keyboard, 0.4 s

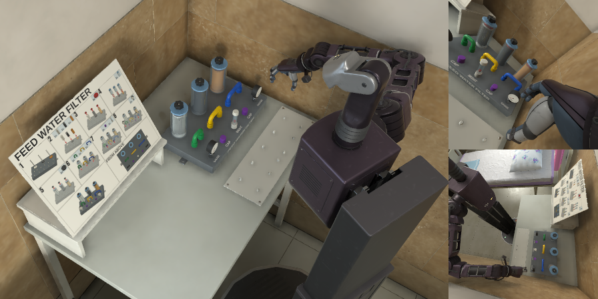R 287 1301 1257, 0 100 1, -86 -1 51, 62, tips 12 3 105, 20 78 105, 6 79 105, -8 33 55, -18 33 50. Base. Camera 1475, 5 80 60, 100 -7 0

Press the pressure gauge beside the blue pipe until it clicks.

> d14 r14 s8 x2 index 0 -1 0
